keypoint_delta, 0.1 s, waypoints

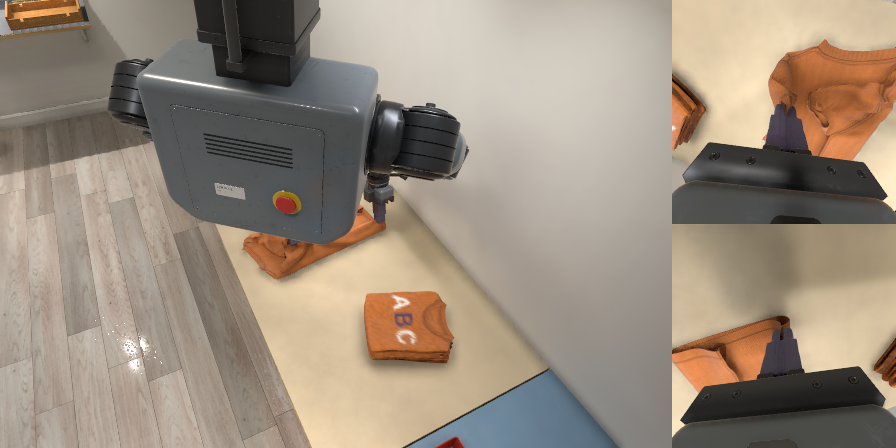R 184 1008 1029, 13 97 -21, 50 -25 -83, 3. L -79 956 881, 12 95 -27, -52 30 80, 3. Base. Camera 1861, 3 71 70, 100 -5 0

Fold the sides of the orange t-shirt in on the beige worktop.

R494503508508497490503497497 L488507522505495486498496492 B500500500
